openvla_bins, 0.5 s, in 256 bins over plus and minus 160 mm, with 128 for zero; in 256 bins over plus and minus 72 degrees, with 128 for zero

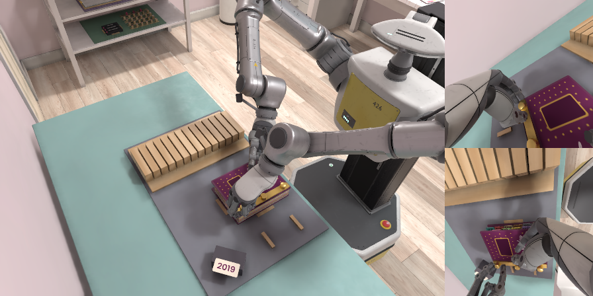R 85 52 984, -22 84 -50, 4 52 85, 0, tips 17 39 134, 17 63 135, 6 47 80, -11 43 71. L 57 156 910, 0 65 76, 79 -46 40, 26, tips 15 -30 134, 25 -71 135, 7 -72 136, -11 -44 71. Base. Camera 853, 1 -67 -75

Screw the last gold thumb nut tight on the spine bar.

128 128 128 128 128 128 3 128 128 128 128 128 128 128 128 129 128 128 128 129 129 127 129 57 49 64 128 128 128 128 128 128 128 128 128 128 128 128 128 128 128
